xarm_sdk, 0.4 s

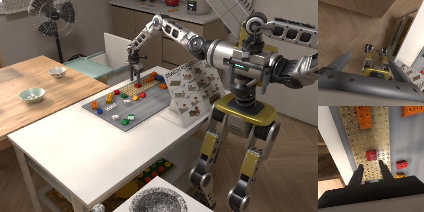R 1 -726 70, -1 -1 -100, -4 100 -1, 44. L 308 147 446, 0 0 -100, 0 -100 0, 110. Base. Camera 1193 533 924, -64 -57 -52, -66 75 -1
right.set_servo_cartesian([0.6, -725.9, 69.6, -179.5, -0.6, -178.0])
right.set_gripper_position(343)
left.set_servo_cartesian([307.8, 147.1, 445.8, 179.9, -0.1, 0.0])
left.set_gripper_position(850)
base.move(0.0, 0.0, 0.0)

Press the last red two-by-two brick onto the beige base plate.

right.set_servo_cartesian([92.9, -755.5, 66.1, -179.2, -6.3, -153.0])
left.set_servo_cartesian([308.5, 146.6, 445.6, 180.0, 0.0, 0.0])
base.move(-0.2, 0.0, 0.0)
